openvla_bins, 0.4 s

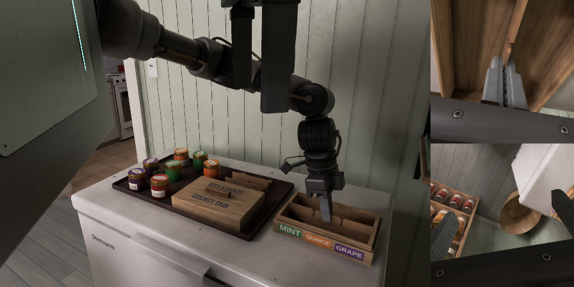R 38 -55 266, 4 94 34, -11 -34 93, 110. L 277 178 690, 21 95 22, 58 -30 75, 2. Camera 459, -4 -94 -34

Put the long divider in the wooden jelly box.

128 128 128 128 128 128 255 128 130 129 128 128 128 46
